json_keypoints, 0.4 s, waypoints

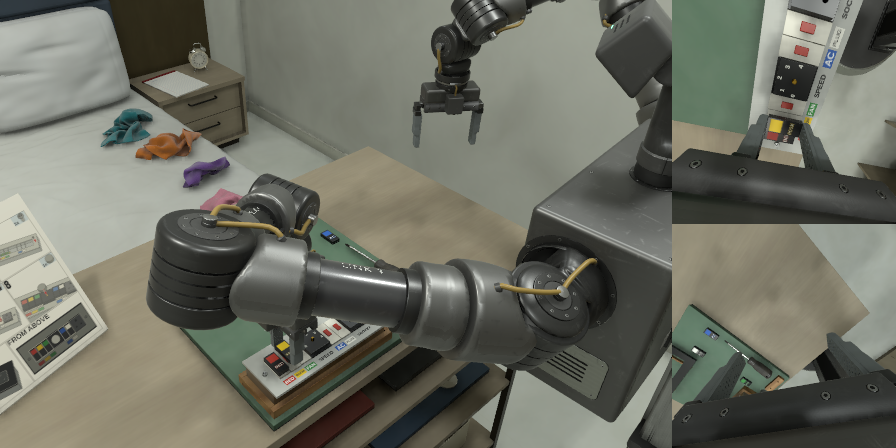R 510 -189 251, 0 0 -100, -62 -78 0, 110. L 418 346 96, 0 0 -100, -100 7 0, 43. Base. Camera -124 779 848, 57 -58 -59, -71 -70 0
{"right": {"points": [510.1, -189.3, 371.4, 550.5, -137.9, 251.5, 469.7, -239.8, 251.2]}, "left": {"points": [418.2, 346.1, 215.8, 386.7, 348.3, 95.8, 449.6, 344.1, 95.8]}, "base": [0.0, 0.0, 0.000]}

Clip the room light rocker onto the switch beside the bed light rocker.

{"right": {"points": [511.0, -188.9, 371.1, 551.4, -137.5, 251.3, 470.6, -239.3, 250.9]}, "left": {"points": [418.3, 346.2, 211.8, 391.7, 348.0, 91.8, 444.7, 344.4, 91.7]}, "base": [-0.1, 0.0, 0.000]}
